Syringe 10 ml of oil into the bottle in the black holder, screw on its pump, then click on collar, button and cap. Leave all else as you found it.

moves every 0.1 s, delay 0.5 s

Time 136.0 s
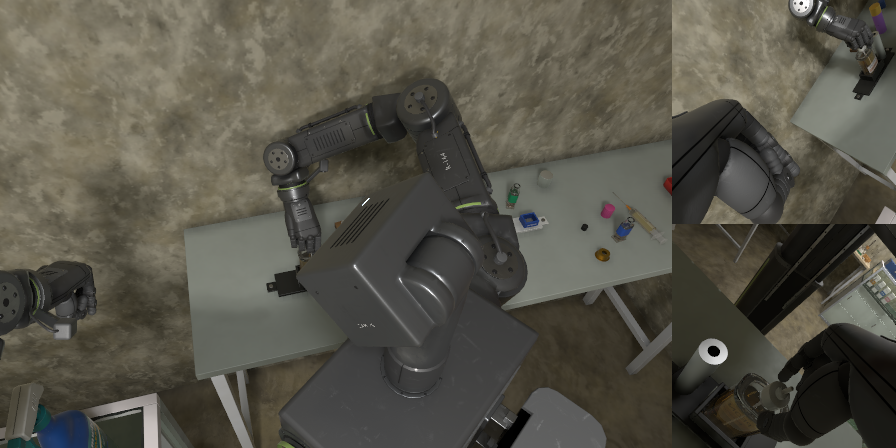C551 R486723416500600500535500406020t513517604i513562605m506537562r492534555l482533549e540646428 L414662343500600500485500401000t517463567i514460605m505463563r492466556l482467550e415631247

hold
hold
hold
hold
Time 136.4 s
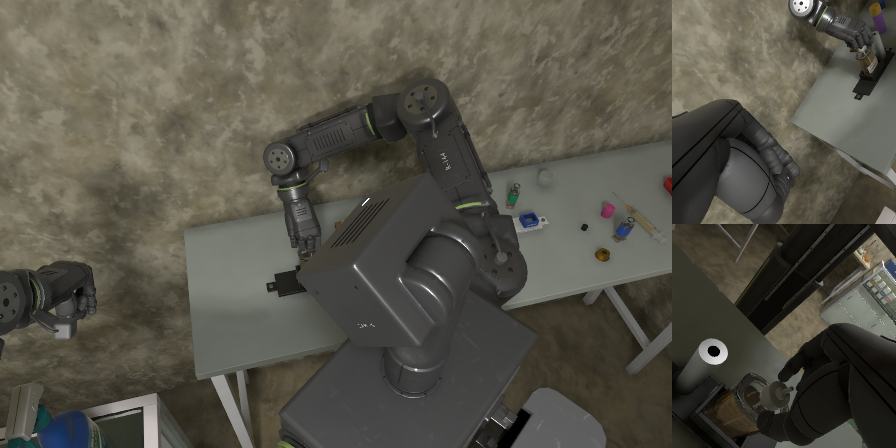C551 R486723416500600500535500406020t513517604i513562605m506537562r492534555l482533549e540646428 L414662343500600500485500401000t517463567i514460605m505463563r492466556l482467550e415631247

hold
hold
hold
hold
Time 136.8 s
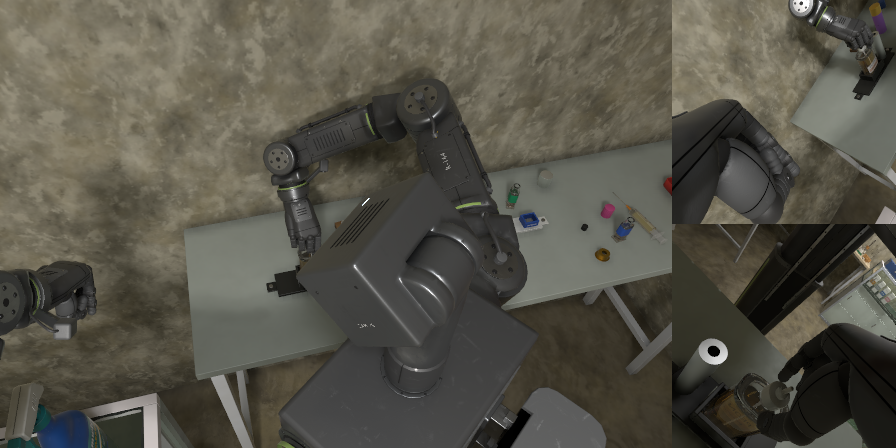C551 R486723416500600500535500406020t513517604i513562605m506537562r492534555l482533549e540646428 L414662343500600500485500401000t517463567i514460605m505463563r492466556l482467550e415631247

hold
hold
hold
hold
